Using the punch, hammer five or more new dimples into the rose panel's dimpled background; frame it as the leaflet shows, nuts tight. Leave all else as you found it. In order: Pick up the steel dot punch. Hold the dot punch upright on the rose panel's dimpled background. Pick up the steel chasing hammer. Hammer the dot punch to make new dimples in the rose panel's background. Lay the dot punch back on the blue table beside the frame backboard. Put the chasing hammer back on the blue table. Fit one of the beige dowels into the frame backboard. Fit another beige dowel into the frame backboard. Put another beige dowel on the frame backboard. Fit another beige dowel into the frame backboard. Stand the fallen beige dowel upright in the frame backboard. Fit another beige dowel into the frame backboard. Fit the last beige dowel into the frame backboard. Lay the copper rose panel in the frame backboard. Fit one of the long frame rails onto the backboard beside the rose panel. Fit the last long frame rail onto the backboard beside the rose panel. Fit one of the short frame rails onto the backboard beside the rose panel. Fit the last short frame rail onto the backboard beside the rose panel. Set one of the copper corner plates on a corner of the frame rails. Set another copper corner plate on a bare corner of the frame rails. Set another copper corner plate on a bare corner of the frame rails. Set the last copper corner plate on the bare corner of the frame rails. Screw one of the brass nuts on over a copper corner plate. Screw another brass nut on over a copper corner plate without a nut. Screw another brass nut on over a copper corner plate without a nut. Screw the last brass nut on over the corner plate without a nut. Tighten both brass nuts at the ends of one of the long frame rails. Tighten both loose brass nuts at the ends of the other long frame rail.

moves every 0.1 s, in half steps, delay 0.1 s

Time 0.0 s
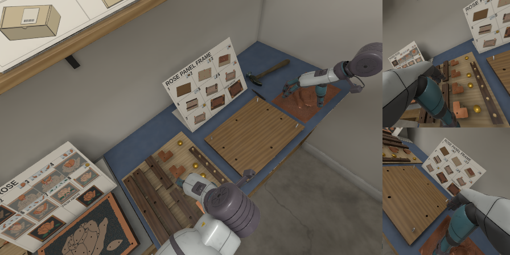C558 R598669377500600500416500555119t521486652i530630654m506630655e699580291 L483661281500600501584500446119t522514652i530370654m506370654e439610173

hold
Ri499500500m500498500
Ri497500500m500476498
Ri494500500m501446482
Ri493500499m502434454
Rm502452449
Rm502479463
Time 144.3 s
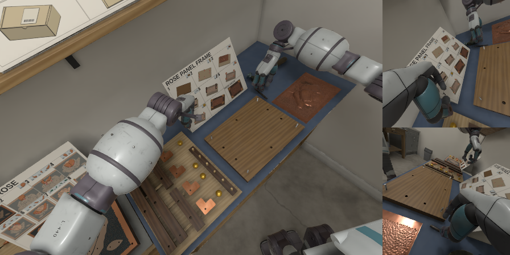C558 R570684417505599486415497447024t522536653i530580655m506580655e652636354 L473656357499600501483501401009t524463633i526422635m508445593e422584227

R529500509500506500500 B496495513
R531500512500506500500 B496495516
R535500514500506500500 B495494518
R539500513499508498500 B495494519
R542500514499508498500 B495493520
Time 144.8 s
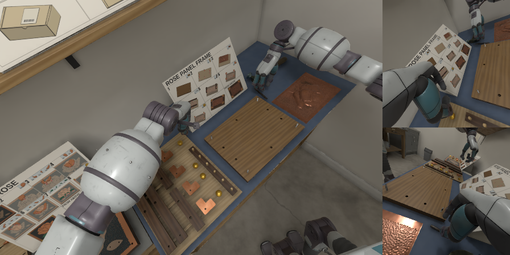C558 R570683418505599486415497447024t522536653i530580655m506580655e654637355 L469656348499600501489501401009t524463633i526422635m508445593e426584214

R543500515500508500500 B494493522
R546502516500510500500 B494493523
R546500516500510500500 B494492523
R545498517500510500500 B494492523
R547500517500510500500 B493492523
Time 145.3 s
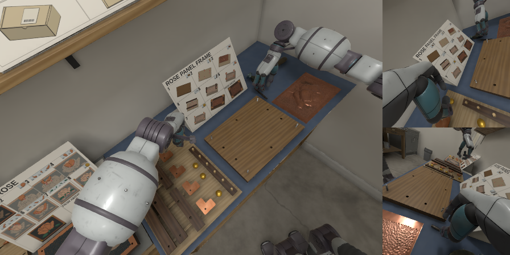C558 R570683417505599486415497447024t522536653i530580655m506580655e656637357 L464656334499600501497501400009t524463633i526422635m508445593e432584198

R546502516500508500500 B494493523
R543500515500508500500e539498499 B494493522
R541500515500508500500e539496499 B494493521
R541500515500508500500 B495493520
R537498513500508500500 B495494519
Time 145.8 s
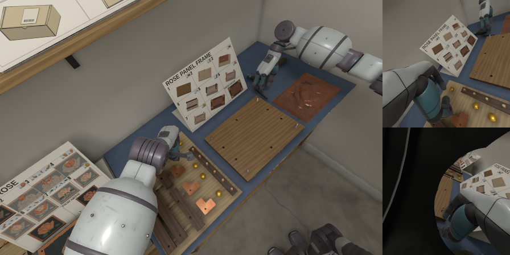C558 R571683417505599486415497447024t522536653i530580655m506580655e659637359 L460656321499600501505501400009t524463633i526422635m508445593e439585182

R533502511500506500500 B495495516
R527502510500506500500 B496495514
R523500511 B497496512
R519502509500504500500 B498497510
R514502505 B498498507
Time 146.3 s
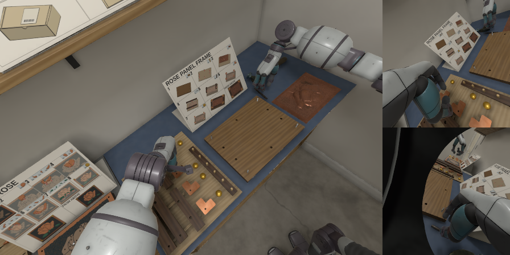C558 R571683417505599486415497447024t522536653i530580655m506580655e661638360 L458656311499600501511501401009t524463633i526422635m508445593e444585173

R508500504500502500500 B498498505
hold
hold
R500500500
hold
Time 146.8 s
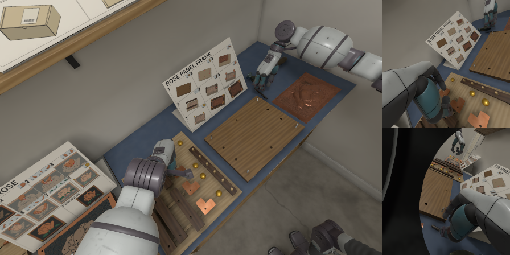C558 R571683417505599486415497447024t522536653i530580655m506580655e661638360 L457656309499600501512501401009t524463633i526422635m508445593e446585171

hold
hold
hold
R498484501e491498494 L500486500e502504496
R498462504503500500500e481486487 L500464503501500502500e507504492
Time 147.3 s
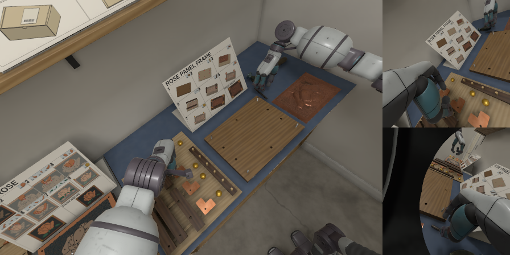C558 R571683417505599486415497447024t522536653i530580655m506580655e660638360 L457656309499600500512501401009t524463633i526422635m508445593e446585171

R496440505504500502500e473466480 L498446501504500502500e511496492
R497436502e469454478 L498440501e512490493
R500442500e469452478 L500444500e512494496
R502460499e472454478 L502460499e513496498
R502476499e469456475 L502474499e516500498
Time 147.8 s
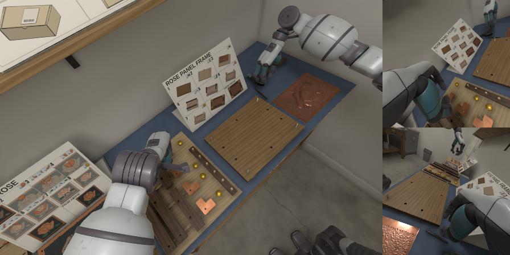C558 R570667418504599487415496447024t522536653i530580655m506580655e653626355 L457640310498600503512503401009t524463633i526422635m508445593e449583169

R502498496499500498500e464456472 L502494499497500500500e518508501
R502518493498500497500e472482478 L502514499496500498500e514522505
R502520493 L500516497e507520502
hold
hold
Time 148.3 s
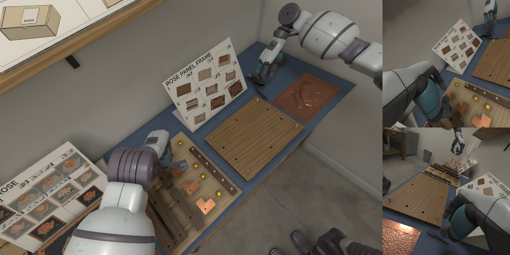C558 R571670416506599485415497448024t522536653i530580655m506580655e648623350 L457642309500600500512500401009t524463633i526422635m508445593e452587169

hold
Rt500499500i500501500m500500499
Rt499492502i499510502m500495496
Rt500478503i497523503m501479478
Rt500462501i494538500m502476459
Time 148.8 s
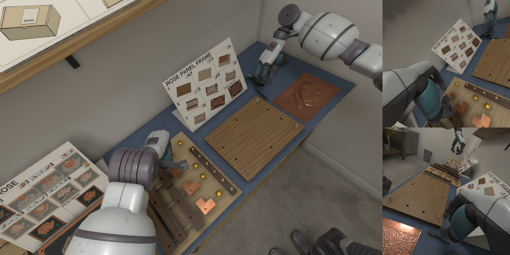C558 R571667417505599486415497447029t521532654i529586656m506577652e648622350 L457640309499600501512501401009t524463633i526422635m508445593e452586169

Rt501460497i493537496m502484453
Rm501495468
Rt500486497i497511497m501498484
Ri499504499m501498492
Rm500500493
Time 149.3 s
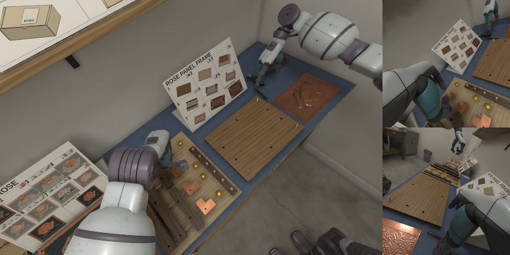C558 R571667417505599486415497447084t521487652i521629653m508554599e648622350 L457640309499600501512501401009t524463633i526422635m508445593e452586169

hold
R519502496503510500500t500507501i500497501 L504500505500512503500
R555508487507528500500t500511501i500494502 L511504512496534508500
R583516479510544500500t500512501i500491502 L521508515495548511500
R597520474512550503500t500510500i500489501 L529508516498556511500
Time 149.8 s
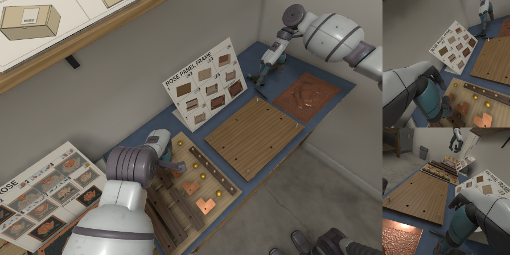C558 R578669415504599489409500460074t521495653i521625654m508555593e664631344 L458641311495600499496499400009t524463633i526422635m508445593e451588173

R602522473514552502500t500510500i500489500 L528510512501558512500
R598528471514552502500t500510500i500490500 L529516506503558510500
R577526476511542502500t500509499i500490500 L530522500505558511500
R541516488506522501500t501510493i500490496 L534528495509558509500
R510504497t502512485i501490491 L539532492513558508500
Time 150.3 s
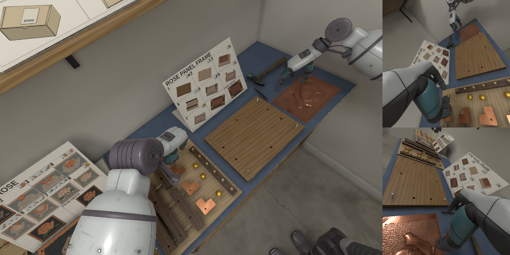C558 R601675409501600500400501502050t522511653i521607655m508555593e695643326 L466645313485599508445498417009t524463633i526422635m508445593e452592177

R498502501t502510484i502491487 L542540487516556508500e505510489
Rt501506488i502492485 L547544480520556507500
Rt500506493i502491489 L554546473523554508500
Rt500508496i502491494 L560552466528552507500
Rt500510498i501490498 L562558460532550506500
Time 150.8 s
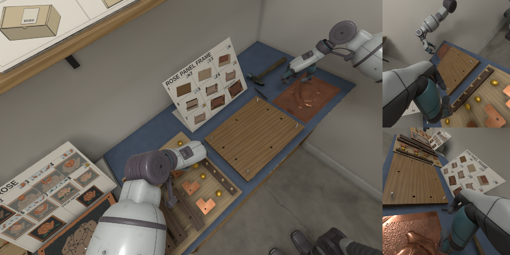C558 R601675409500600500400500502027t524525634i525591636m508555593e695643326 L480657309488594533410504456009t524463633i526422635m508445593e454596171

Ri501495500 L566564452535548507500
Ri500495500 L571570448538544507500
Rt501500500i500497500 L574574446539540509500e518512447
L573574444539534509500e519512449
Rt500501500 L568574448536528508500e523520456
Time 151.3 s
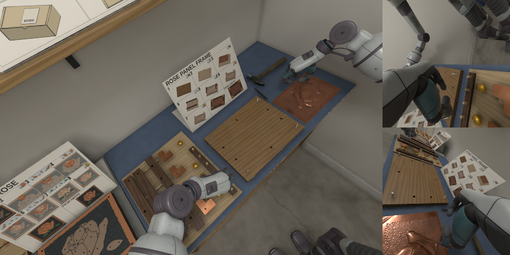C558 R601675409500600500400500502014t524533633i526582635m508555593e695643326 L499674297501576565400504498009t524462633i526422635m508445593e459600157

Rt499500500i500498500 L549572459526520506500
Ri500499500 L529558476515512504500
L513532491
Rt501503499i501497499m500500499
Rt501502500i500501500m501500500
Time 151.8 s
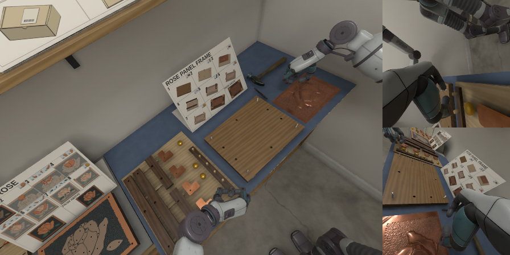C558 R601675409501600500400501502014t524533633i526580635m508555593e695643326 L509688290507564576401499511009t524462633i526422635m508445593e463605153

Ri500499500
Ri500502501m500500501 L501506502
Ri500501500 L501522509
L502532513502500499500
L503528510
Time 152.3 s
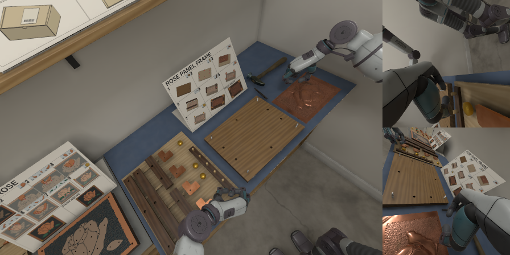C558 R601675409501600500400501502012t525536633i526581635m508555593e695643326 L509691291508564576401499511009t524462633i526422635m508445593e464609154

L502520503500500500500
L500508500
hold
Lt500499500i500501500
Lt500496500i500504500
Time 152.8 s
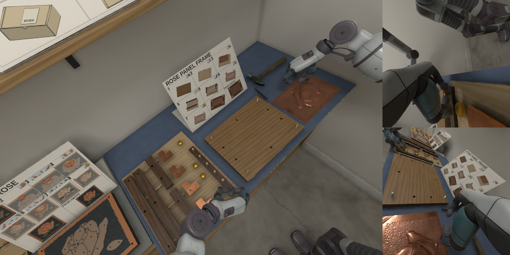C558 R601675409501600500400501502012t525536633i526581635m508555593e695643326 L510694292508564576401499511008t524462633i526422635m508445593e464611155

Lt500495500i500505500
Li501505500
Lt500497500i501505500
Lt500498500i501505500
Lt500497500i500505500
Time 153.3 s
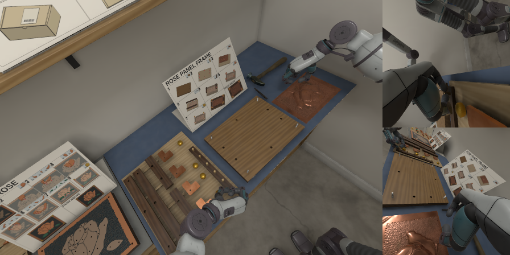C558 R601675409501600500400501502012t525536633i526581635m508555593e695643326 L510694292508564576401499511000t524457633i527429635m508445593e464611155

Lt500497500i500505500
Lt500496500i500504500
Lt500499499i500501499m500500499
Lt501497498i501503498m500500497
Lt501497497i501504497m500501496
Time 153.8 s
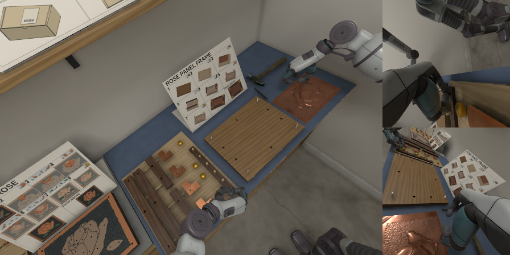C558 R601675409501600500400501502012t525536633i526581635m508555593e695643326 L510694292508564576401499511000t524456634i527431636m508445592e464611155

Lt500495498i501505498m500500496
Lm500500496
Lm500500496
Li501505497m500500496
hold
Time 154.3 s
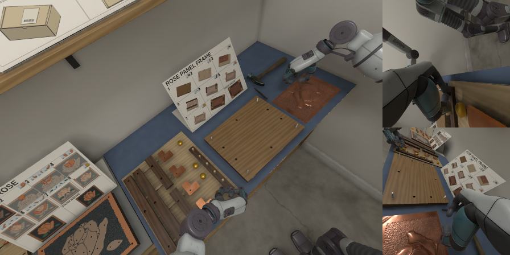C558 R601675409501600500400501502012t525536633i526581635m508555593e695643326 L510694292508564576401499511000t524455634i527432636m508446585e464611155

Lm500500496
hold
L500496500m500500496
L500484500
L502464503m500499498
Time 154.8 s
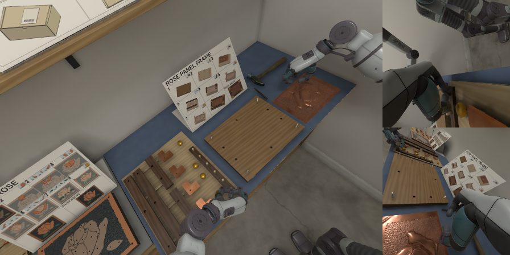C558 R601675409501600500400501502012t525536633i526581635m508555593e695643326 L510693292508564576401499511000t524456634i528432636m509445580e464610155

L505442511e485470503
L516434528500502500500e483480517
L536446560500506500500e490516547
L553464585502508499500e498548576
L558476599502508499500e503558592
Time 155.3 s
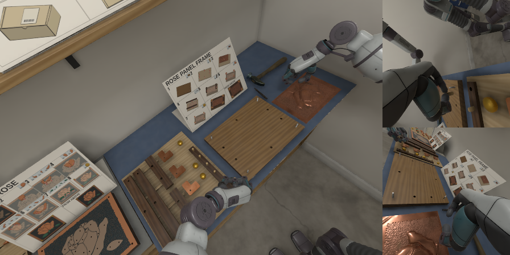C558 R601675409501600500400501502012t525536633i526581635m508555593e695643326 L517679304510564576401499514000t524456634i528432636m508445579e461611164

L559488598500508500500e509560600
L560490600500508500500e515556605
L560490600502508499500e518548609
L560494600502508499500
L561500597500508500500
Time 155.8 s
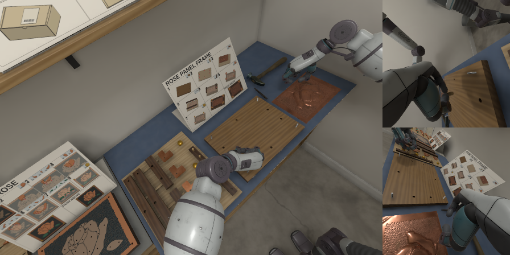C558 R601675409501600500400501502012t525536633i526581635m508555593e695643326 L534676331517563576402500522000t524456634i528432636m508445579e466626193

L560496600501506502500
L560500600501506502500
L560504600502508499500e539524610
L560506600502508499500e543516610
L559506598501506502500
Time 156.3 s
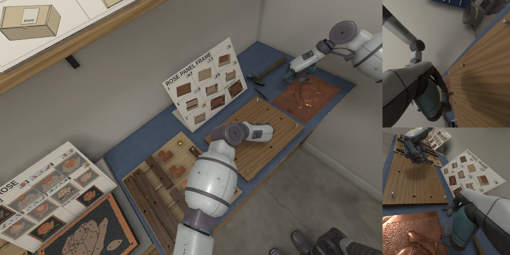C558 R601675409501600500400501502012t525536633i526581635m508555593e695643326 L550677358523562575404500529000t524456634i528432636m508445579e476634224

L561508597501506502500
L561514597501506502500
L556518593503506500500e562506596
L548526579502506499500e560504582
L535538558500504500500
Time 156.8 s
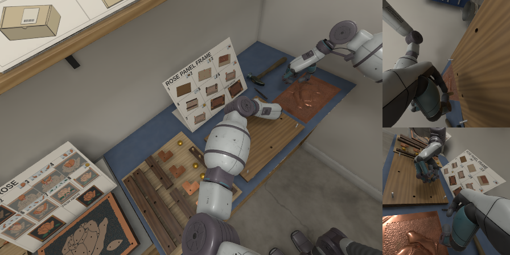C558 R601675409501600500400501502012t525536633i526581635m508555593e695643326 L566681384528562574407500536000t524456634i528432636m508445579e493636250

L520550530
L505544511
L498524501
hold
hold
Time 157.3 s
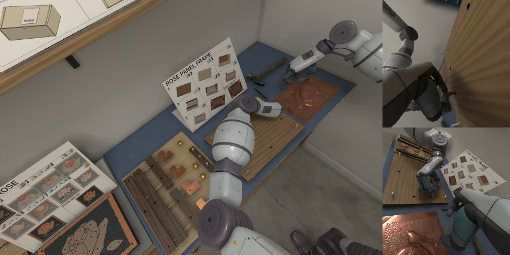C558 R601675409501600500400501502012t525536633i526581635m508555593e695643326 L569689388528562573407500536000t524456634i528432636m508445579e500639254

hold
hold
L500504500
L500510500
L501514502
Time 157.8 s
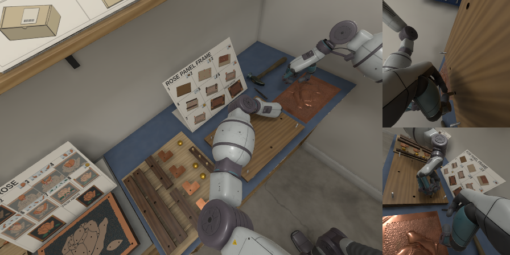C558 R601675409501600500400501502012t525536633i526581635m508555593e695643326 L569690388528562573407500536000t524456634i528432636m508445579e500640254

L501514502
L500508500
hold
Lt502495498m500499499
hold
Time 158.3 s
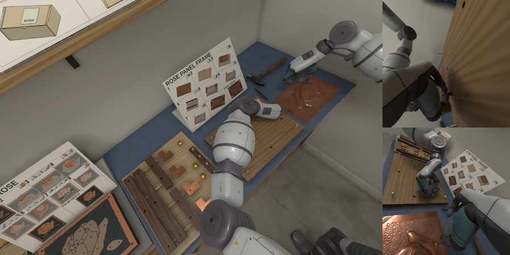C558 R601675409501600500400501502012t525536633i526581635m508555593e695643326 L569692388528562573407500536000t524455634i528431636m508444579e501640254

L500502500
L500506500
L500512500t501497498i501504498
Lt500499499i500501499
Lt500501500i500499500
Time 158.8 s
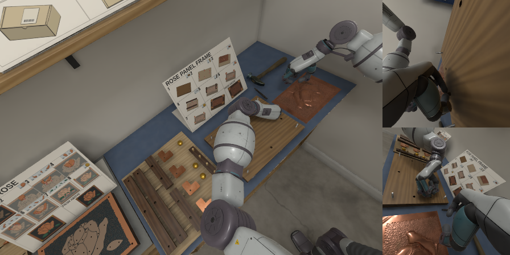C558 R601675409501600500400501502012t525536633i526581635m508555593e695643326 L569694388528562573407500536000t524456633i528432636m508444578e502641254

hold
Lt500501500i500499500
Lt500503500i499496500m500501503
Lt500506500i499493500m500501507
Lt500507500i499491500m500500507
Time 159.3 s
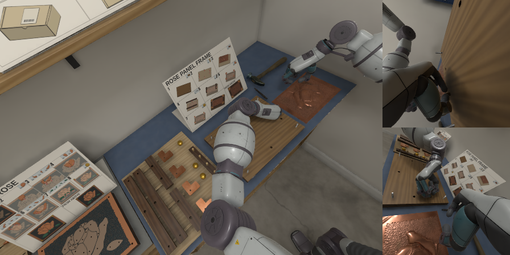C558 R601675409501600500400501502012t525536633i526581635m508555593e695643326 L569694388528562573407500536003t524459633i527427636m508445582e502641254

Lt500504500m500500507
Lt500501500m500500507
L500498500m500501506
L500482500m500501504
L496462495e478484497
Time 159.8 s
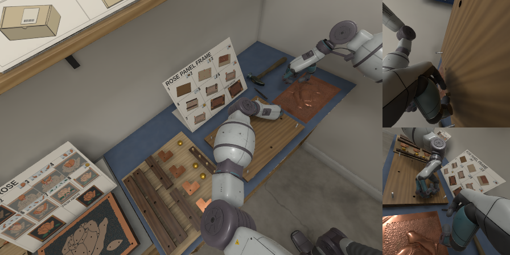C558 R601675409501600500400501502012t525536633i526581635m508555593e695643326 L569693388528562573407500536009t524462633i526421636m508445592e501641254

L478450474500498500500m500500501e454482474
L458452446500496500500e438486446
L441468419500494500500e431490416
L430478405500492500500e431490399
L426486398499492498500e433490391
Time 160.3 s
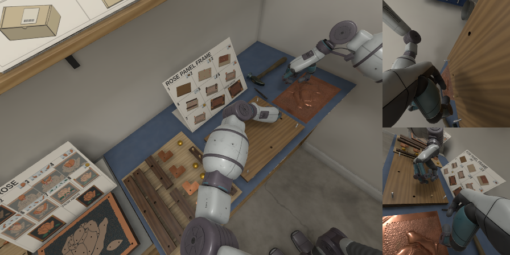C558 R601675409500600500400500502012t525536633i526581635m508555593e694643326 L557682372524562575405499531009t524462633i526421636m508446593e485636237

L426492398499494498500
L425494401499494498500
L425496401499492498500
L424500399497492500500e456472386
L424502399498492501500e460464388
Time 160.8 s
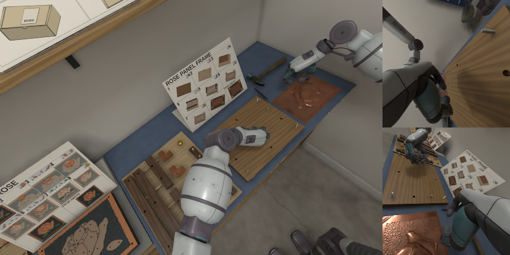C558 R601675409500600500400500502012t525536633i526581635m508555593e695643326 L536680345518563575403500524009t524462633i526421636m508445593e471632207

L424502402500492500500e467462388
L427506400499492498500e473460388
L427510400499492498500e477456391
L425510401498492501500
L425512401498492501500
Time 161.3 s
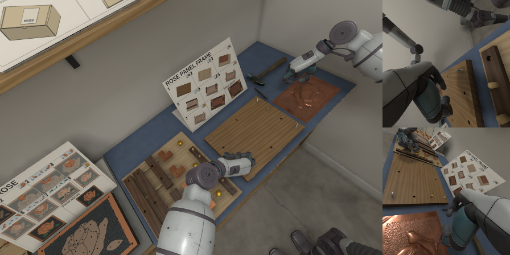C558 R601675409500600500400500502012t525536633i526581635m508555593e695643326 L516682317512564576401499516009t524462633i526421636m508445593e463620176

L429518403499494498500
L442532421499494498500
L456540443e501476454
L476528471498498501500
hold
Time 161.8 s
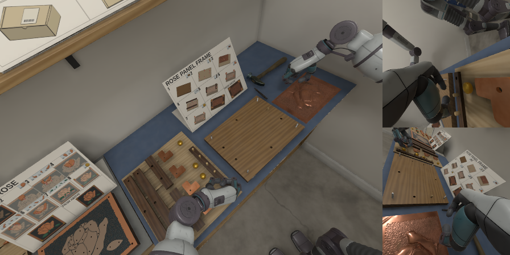C558 R601675409500600500400500502012t525536633i526581635m508555593e695643326 L501688299508564576401500511009t524462633i526421636m508445593e463611160

hold
hold
L501516509
L502530516
L503530515
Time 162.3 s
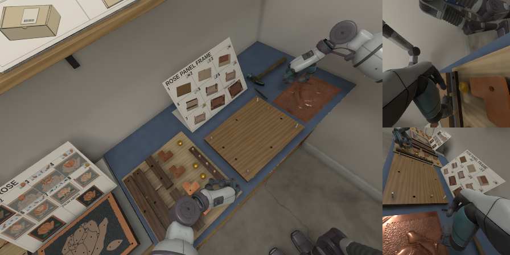C558 R601675409501600500400501502012t525536633i526581635m508555593e695643326 L502692301508565576401500511009t524462633i526421636m508445593e464614162

L500520507
L501510502
L502504499
hold
Lt500499500i500502500
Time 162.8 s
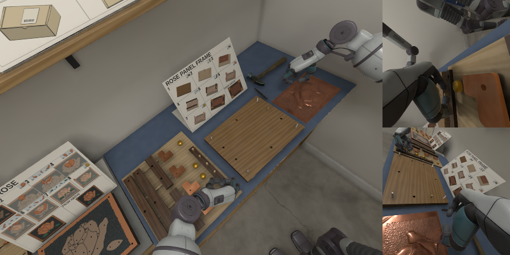C558 R601675409501600500400501502012t525536633i526581635m508555593e695643326 L502695301508565576401499511009t524462633i526421636m508445593e465616163

Lt500495500i500506500
hold
Li501506500
Lt500498500i501506500
Lt500498500i501506500
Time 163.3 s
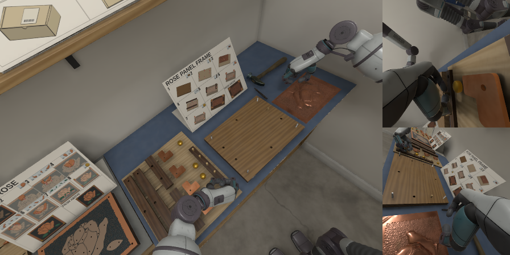C558 R601675409501600500400501502012t525536633i526581635m508555593e695643326 L502695302508565576401499511000t524457633i527429636m508445593e465616163

Lt500497500i501506500
Lt500496500
Lt500500499i500501499
Lt500498498i500503497m500500499
Lt501497497i501505496m500501496
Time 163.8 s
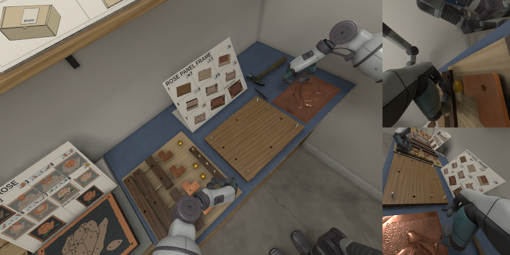C558 R601675409501600500400501502012t525536633i526581635m508555593e695643326 L502695301508565576401499511000t524456633i528432636m508445593e465616163

Li501505497
Lt501495498m500500496
L500498500m500500496
L500486500m500500496
L500470500
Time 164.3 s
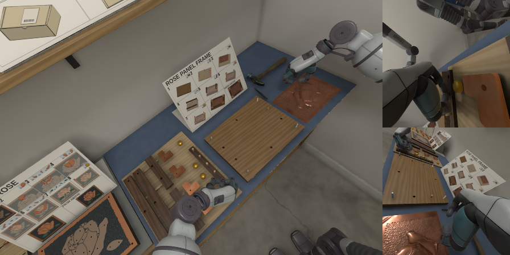C558 R601675409501600500400501502012t525536633i526581635m508555593e695643326 L502694302508565576401499511000t524456633i528432636m509446586e464616162

L508448507m500500496
L520432517
L545440544502504499500m500500496e489496533
L571460567502508499500e496524565
L586476581502510499500m500499497e503544582
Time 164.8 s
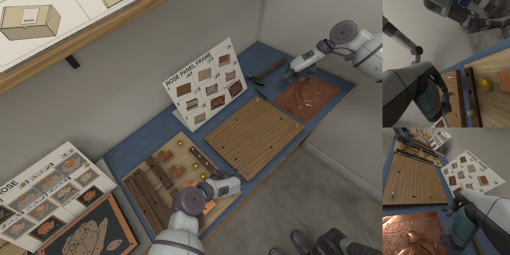C558 R601675409501600500400501502012t525536633i526581635m508555593e695643326 L512679310510564576401500514000t524456633i528432636m509446581e462614169

L590484583502510499500
L590488583503508500500
L591492580501508502500
L591496580500508500500e524540601
L592496582502508499500e527536604
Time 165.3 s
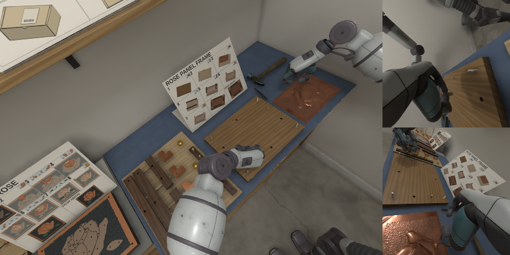C558 R601675409501600500400501502012t525536633i526581635m508555593e695643326 L537677332517563576402499522000t524456633i528432636m509445579e467628195

L590500583502508499500e534534604
L591504580500510500500
L589502581503508500500
L588508579503508500500
L589512578500508500500e554522601
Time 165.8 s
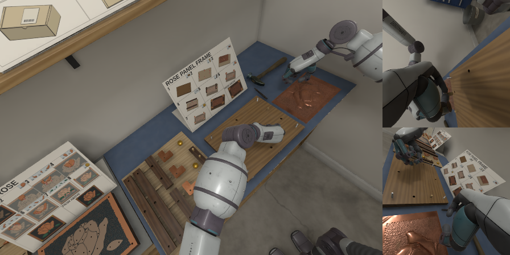C558 R601675409501600500400501502012t525536633i526581635m508555593e695643326 L561678355523562575405500530000t524456633i528432636m509445579e479637223

L588512579500508500500e556514600
L579526571500508500500e560518585
L564538557502506499500e559522564
L539548533
L515548514
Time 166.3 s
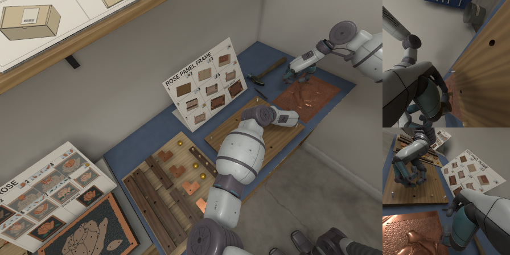C558 R601675409501600500400501502012t525536633i526581635m508555593e695643326 L581686372528562573407500536000t524456633i528432636m509445579e494642244

L503532500
L499512498
L497500500501500502500
hold
hold
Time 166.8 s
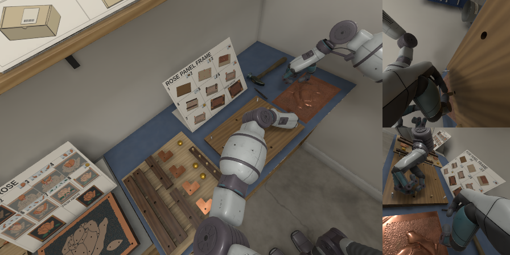C558 R601675409501600500400501502012t525536633i526581635m508555593e695643326 L581690372528561574407499536000t524456633i528432636m509445579e496644244

L500504500
L503510500
L503514500
L500514500
hold
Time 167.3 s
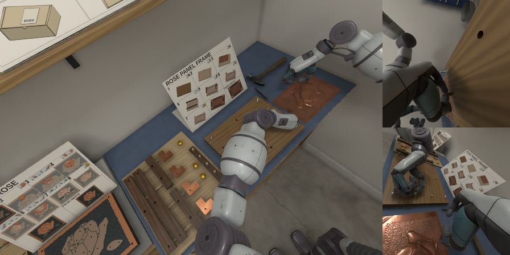C558 R601675409501600500400501502012t525536633i526581635m508555593e695643326 L581692372528561574407499536000t524456633i528432636m509445579e497645244

hold
L500500500
hold
L500502500
L500508500
L500512500t501497499i501504498m500499500
